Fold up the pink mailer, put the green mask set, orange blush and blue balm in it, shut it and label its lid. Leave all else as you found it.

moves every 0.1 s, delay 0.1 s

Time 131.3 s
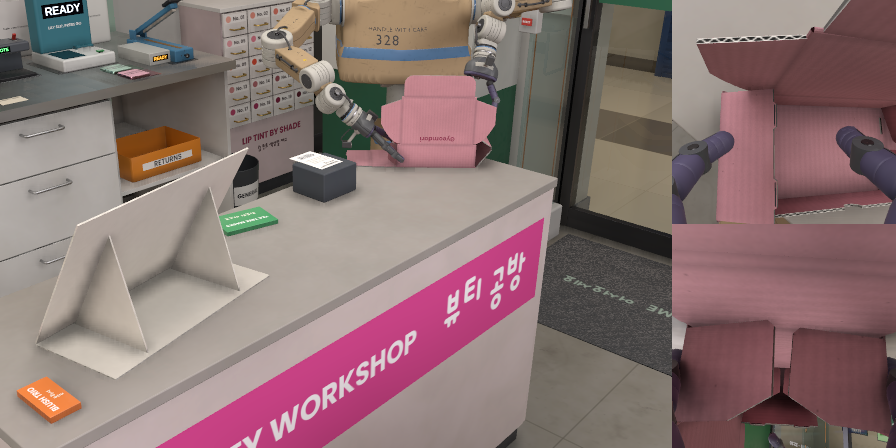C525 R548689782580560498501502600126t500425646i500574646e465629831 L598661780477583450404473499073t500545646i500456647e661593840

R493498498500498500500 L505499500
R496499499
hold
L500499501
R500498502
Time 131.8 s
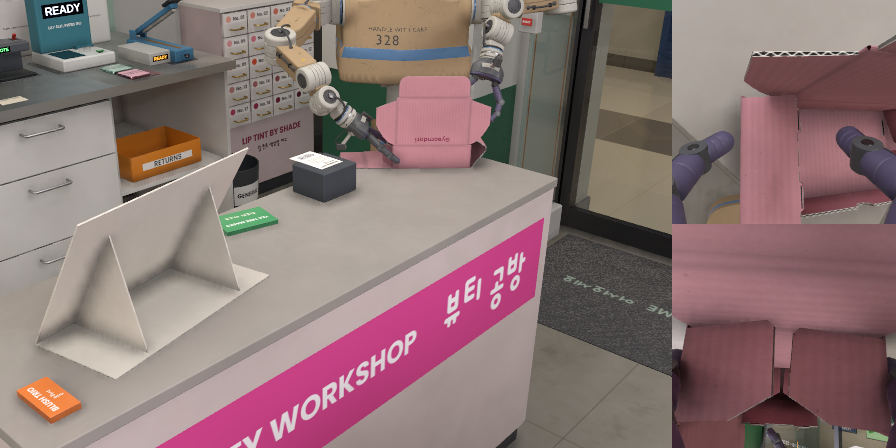C525 R545689780580560501498502600126t500425646i500574646e466627830 L601661779474582449405468496073t500545646i500456647e665595842

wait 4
R500499502500499500500
hold
R500498502
hold
hold
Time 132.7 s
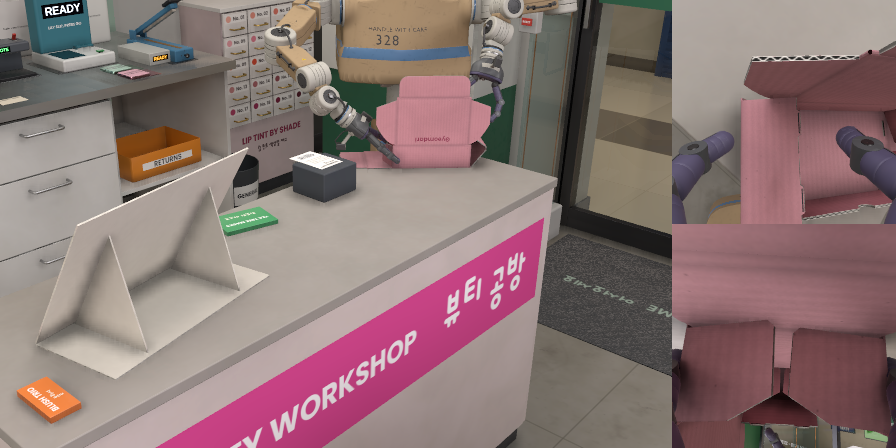C525 R545689780580560501497502600126t500425646i500574646e466627830 L601661779474582449405468496073t500545646i500456647e665595842

Rt500510504i500479506 L505508499499500508500
Rt500504501i500491503 L510517497499500516500
R501499502t500499500i500501500 L512521497498499519500
Rt500498499i500503499 L508520497497499519500
Rt500497499i500505498 L504520497497499519500e520532515
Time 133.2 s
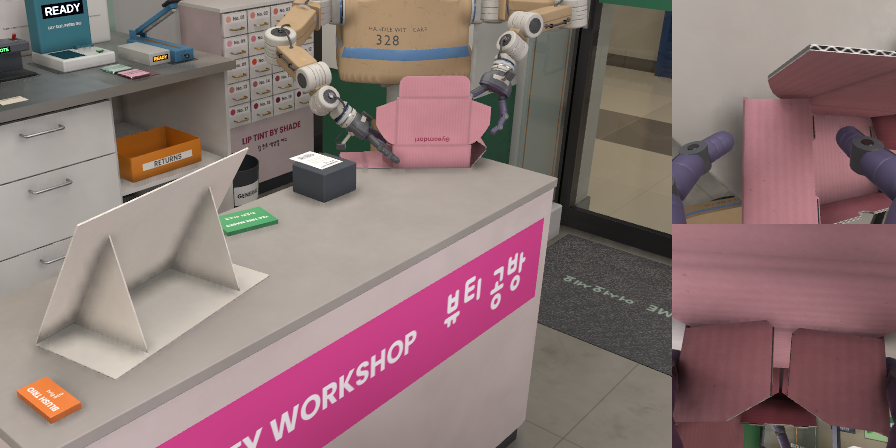C525 R545689780580560501497502600126t500423644i500576646e466627830 L604668777458574448414448496073t500545646i500456647e675605846

Rt500499499 L501519497497499519500
Ri500499500 L497514498497498516500
Ri500497501 L494511498497498514500
Ri500495502 L495505499498499509500
hold
